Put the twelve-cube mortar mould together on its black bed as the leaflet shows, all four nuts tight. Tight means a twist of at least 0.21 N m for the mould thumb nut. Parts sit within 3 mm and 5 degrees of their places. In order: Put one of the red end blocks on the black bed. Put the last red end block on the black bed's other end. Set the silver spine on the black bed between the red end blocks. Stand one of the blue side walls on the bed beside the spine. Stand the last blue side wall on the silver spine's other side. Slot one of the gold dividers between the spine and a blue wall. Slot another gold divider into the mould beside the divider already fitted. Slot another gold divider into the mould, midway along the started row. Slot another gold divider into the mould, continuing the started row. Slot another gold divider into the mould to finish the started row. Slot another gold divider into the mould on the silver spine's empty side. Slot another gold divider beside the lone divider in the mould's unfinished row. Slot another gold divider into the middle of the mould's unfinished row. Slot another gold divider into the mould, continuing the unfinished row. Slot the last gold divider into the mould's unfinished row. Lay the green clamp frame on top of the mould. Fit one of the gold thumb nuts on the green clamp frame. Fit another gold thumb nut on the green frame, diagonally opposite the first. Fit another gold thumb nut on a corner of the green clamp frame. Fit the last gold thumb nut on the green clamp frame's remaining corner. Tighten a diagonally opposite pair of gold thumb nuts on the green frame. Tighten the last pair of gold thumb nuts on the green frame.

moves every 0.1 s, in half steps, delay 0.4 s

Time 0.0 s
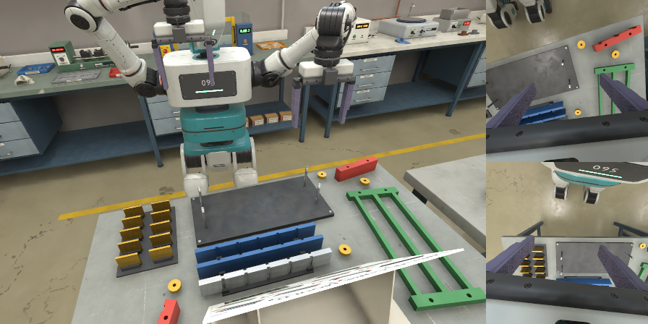C536 R462572447500600500600500508128e392521469 L556595421500600500600500508128e584537491

hold
R500494500 L500494500
R500480500e500482500 L500480500e500482500
R500464500e500464500 L500464500e500464500
R500456500e500456500 L500456500e500456500
R500456500e500458500 L500456500e500458500
R500462500e500460500 L500462500e500460500
R500476500e498468499 L500476500e502470501
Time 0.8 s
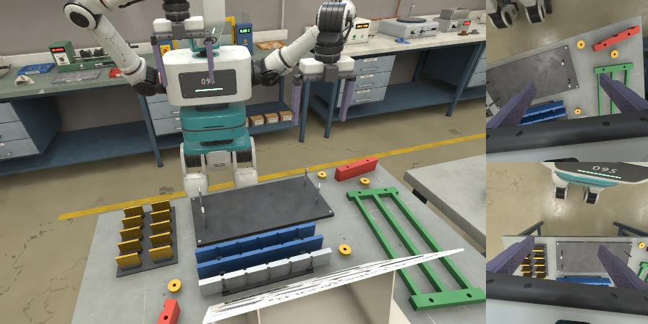C536 R462568447500600500600500508128e392519469 L556592421500600500600500508128e584536490

hold
hold
hold
hold
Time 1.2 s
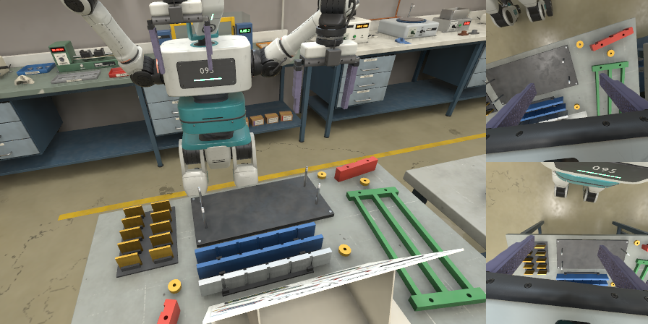C536 R462559447500600500600500508128e392510469 L556583421500600500600500508128e584526490

hold
B500500502
B500500510
B500500523
L502500501 B500500537
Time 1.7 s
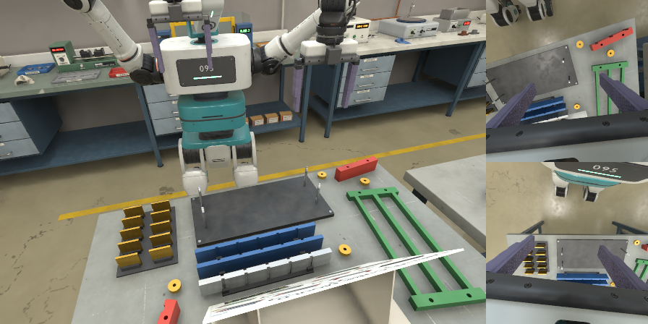C536 R462559447500600500600500508128e392508469 L556583421500600500600500508128e584525490

L503500502 B500500549
R502500501 B500500558
R502500501 B500500565
B500500570
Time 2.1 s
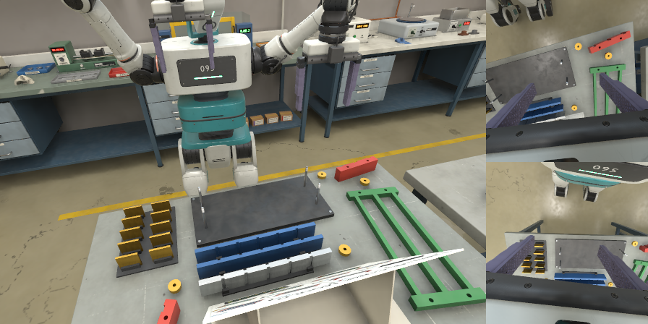C536 R464559447500600500599500512128e394508467 L559583424500600500599500511128e585525494

L502500501 B500500572
B500500571
B500500567
B500500561
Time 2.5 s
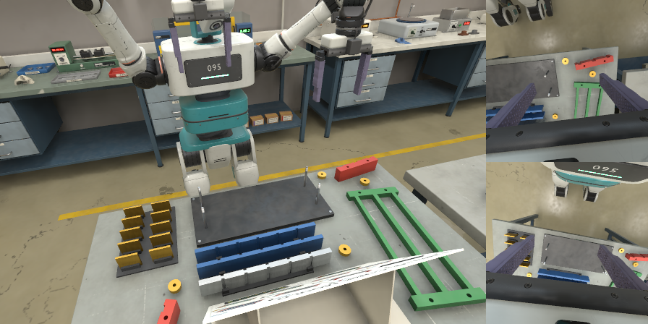C536 R478559448500600500596500529128e405508454 L576583442500600500596500529128e589525515

B500500553
L498500499 B500500542
B500500530
B500500516
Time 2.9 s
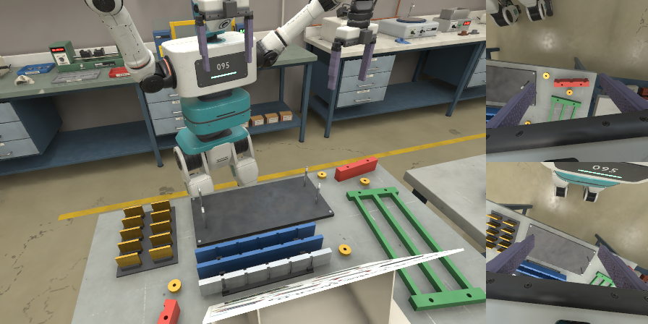C536 R494559452500600500587500549128e421508442 L591583467500600500587500549128e587525542

R498500499 L498500496 B503500504
B513500496
B528500492
B542500490
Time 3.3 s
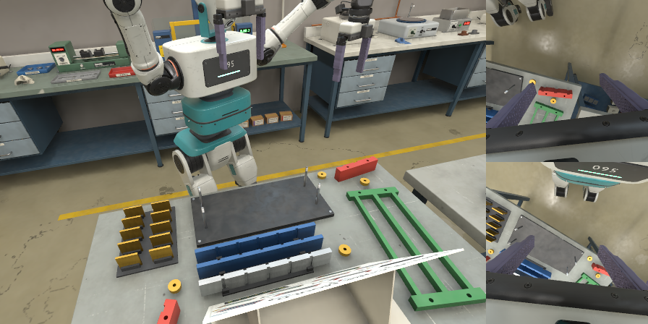C536 R504559456500600500580500560128e433508437 L597583484500600500580500560128e584525558

B551499488
B555499487
B555499487
B550500488
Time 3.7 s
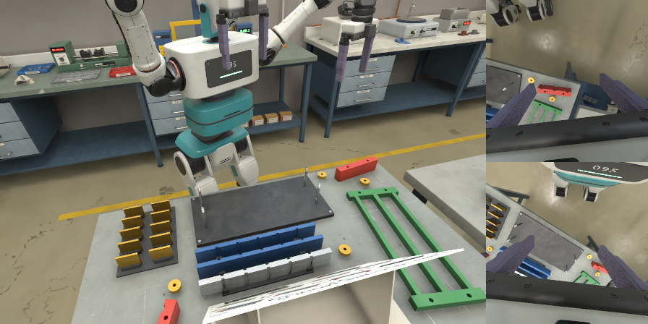C536 R506559452500600500580500560128e436508432 L600582479501600499580500560128e587525553

B540500490
B527500493
B512500497
hold
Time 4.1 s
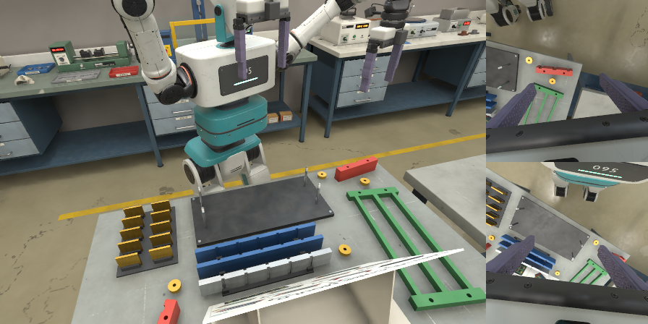C536 R518559430500600500582500557128e446508414 L613583454500600500582500557128e602525528

hold
hold
hold
hold
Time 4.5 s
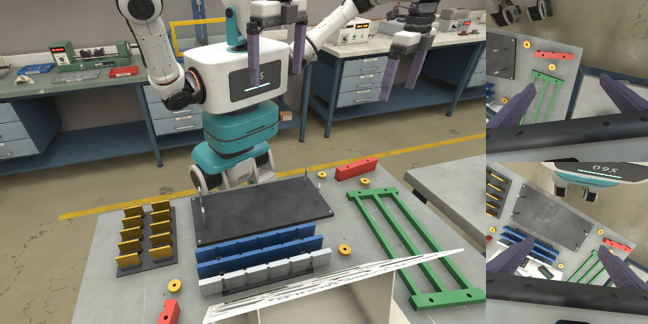C536 R524559418500600500584500555128e452508404 L619583440500600500584500555128e611525515

hold
hold
L502500501
L505498504
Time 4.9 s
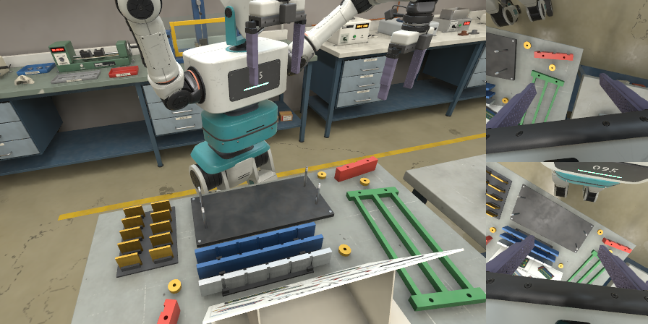C536 R524559419500600500583500555128e452508405 L619583441500600500584500555128e610525516

L508496509498500499500
L515494514497500498500e497498518
L520492520497500498500e495496524
L524490525495500496500e496500529
L526490529495500496500e497502535
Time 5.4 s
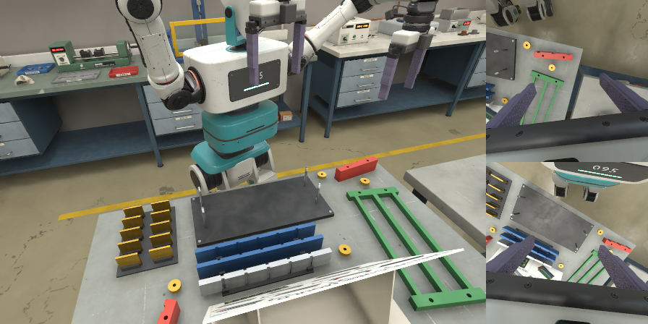C536 R524559419500600500584500555128e452508404 L619583442500600500584500555128e610525516

L529490534495500496500e496504539
L531490538494502495500e495506544
L533492542494502495500e494510548
L534494545494502495500e493514550
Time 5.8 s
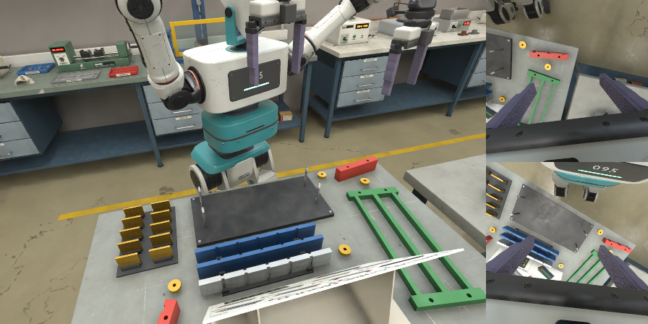C536 R524559419500600500584500555128e452508404 L624581446502600497584500555128e610525521

L533498547492504497500e494518552
L530502547491504498500e492524554
L527506547491506498500e495530554
L522512544491510498500e496534552
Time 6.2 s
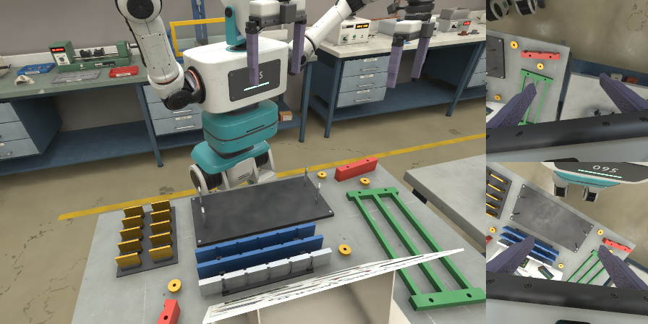C536 R524559419500600500584500555128e452508404 L631579454505600492584500554128e609526531

L519518539490512497500e496538549
L515522534488514499500e499546544
L511526526490516500500e501550538
L504532515490518500500e505552531
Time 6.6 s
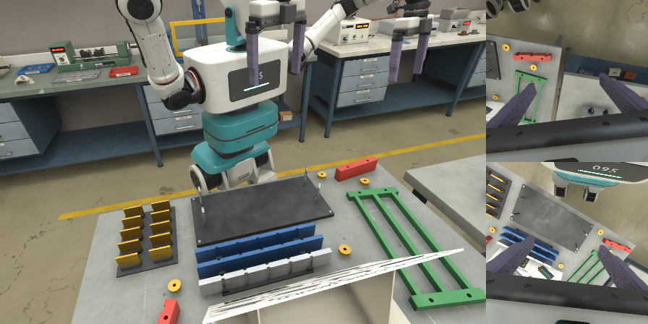C536 R524559419500600500583500555128e452508404 L637579465507598484586503551128e608532544

L499536504490522500500e508558526
L494540495489526502500e513560517
L487544488490528503500e514558508
L478550479492530501500e517562500
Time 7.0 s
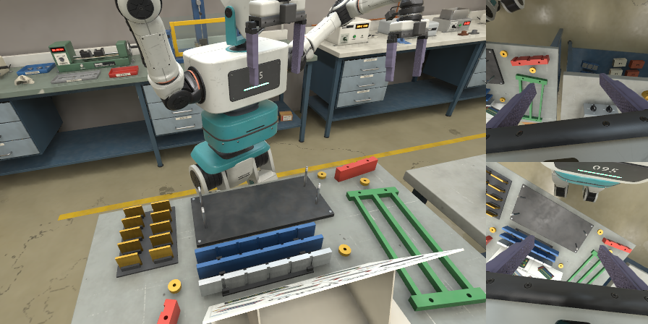C536 R524559419500600500584500555128e452508404 L641584472505596474591506540128e608543554

L473554470493534502500e523564489
L464554461495538504500e529558474
L458552456499540502500e530552463
L451548451500542500500e531546455
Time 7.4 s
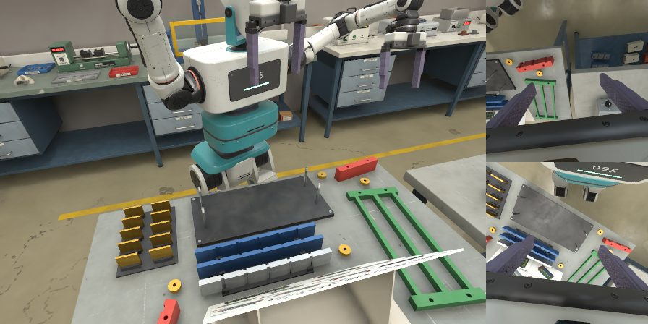C536 R524559419500600500584500555128e452508404 L639593472498594465597510521128e610557558

Re502498501 L447544451500544500500e530538450
L446538452501546496500e529528447
L442530450502550491500e530518440
Re498498499 L446526455503546492500e524506441
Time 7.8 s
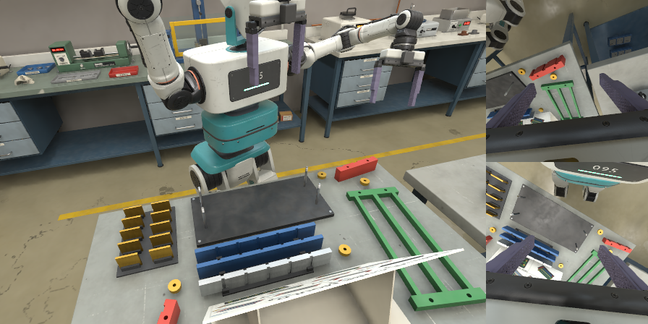C536 R524559419500600500584500555128e452508404 L632605463486592464599512492128e616569553

L453520463504544491500e523498442
L457516468505542486500e519492444
Re500500500 L461514471504540485500e514484448
Re502500501 L468510476506538485500e511478451
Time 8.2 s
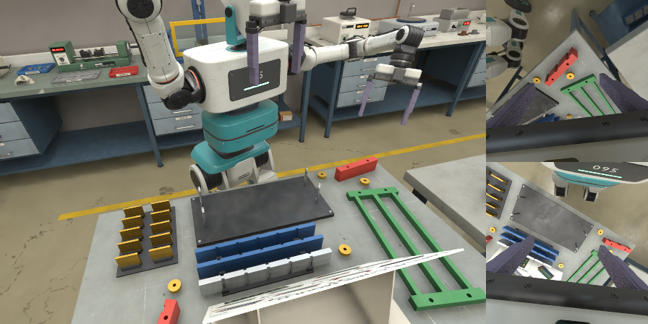C536 R524559419500600500583500555128e452507404 L620613452477593471590509458128e622576541

L475508484506534485500e507476450
L481506489506532485500e504474461
L486504492506528485500e502470464
L490502493506524485500e501474468
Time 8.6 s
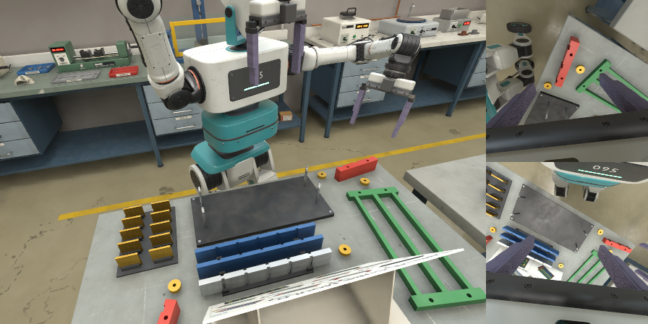C536 R524559419500600500584500555128e452508404 L610617445479596483572503431128e626574528

L494502495506522485500e500476473
L497500498507518488500e499478477
L500500497504516491500
L501500498503512492500e498486486
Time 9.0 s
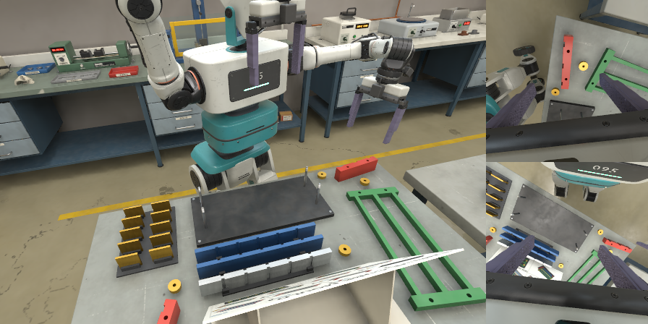C536 R524559419500600500584500555128e452508405 L605619442487599492553500415128e628568519

L500500500503508492500
hold
L500500500501502498500e498490499
Le498492499
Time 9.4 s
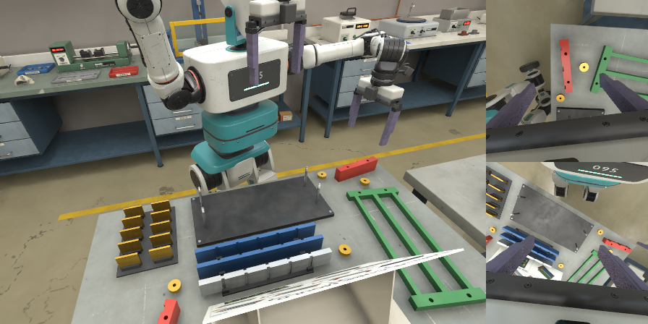C536 R524559419500600500584500555128e452508405 L604619441496600498539500408128e628564513

hold
hold
L500506500500500500460
L500514500500500500460
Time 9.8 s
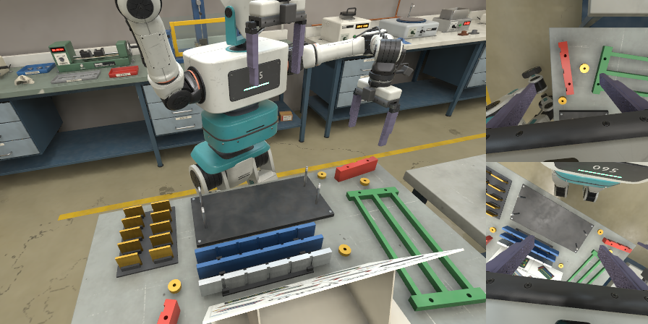C536 R524559419500600500584500555128e452508405 L605619441500600500535500407128e627561512

L499526502500500500460
L499538502500500500460
L500550500500500500460
L500558500500500500460
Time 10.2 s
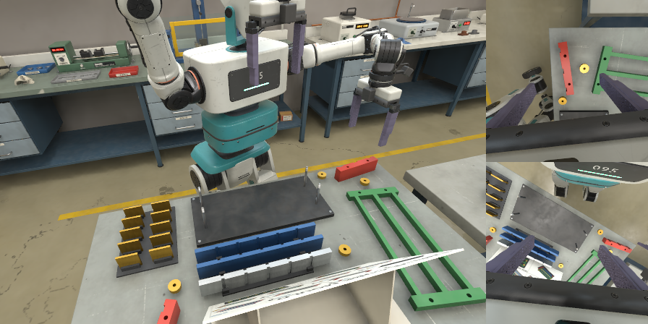C536 R524559419500600500583500555128e452508405 L604619441500600500535500406128e627561511

L500562500499500502462
L500562500
L500554500
L499542502e500508497
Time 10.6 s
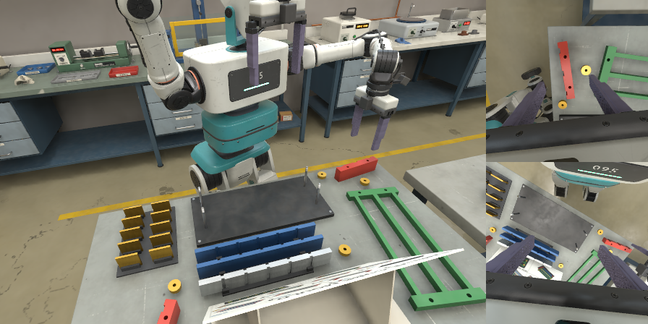C536 R524559419500600500583500555128e452508405 L604627441500600500535500406084e628565512

L499528502
L500516500
hold
L501502498
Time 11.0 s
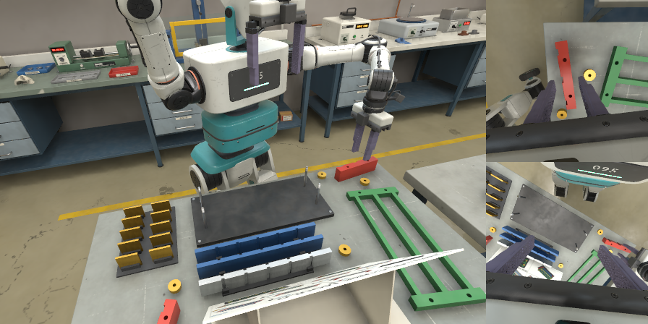C536 R524559419500600500583500555128e452508405 L604641441499600500535500406046e628570512

hold
hold
hold
L500506500
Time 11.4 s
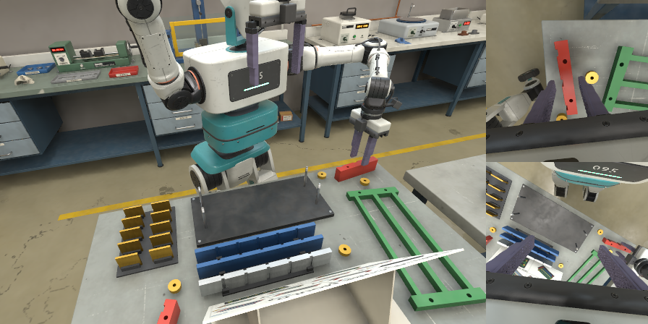C536 R524559419500600500584500555128e452508405 L604645441500600500535500406046e628570512

L500512500
L497524500
L497534500
L498538499
L498536499
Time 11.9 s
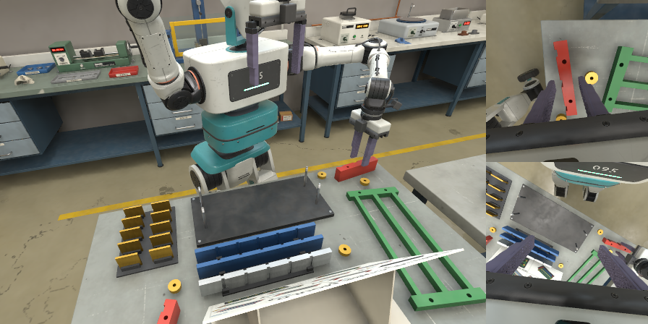C536 R524559419500600500584500555128e452508405 L604646441500600500535500406046e628571512

L498526499
L497516500
L498508499
hold
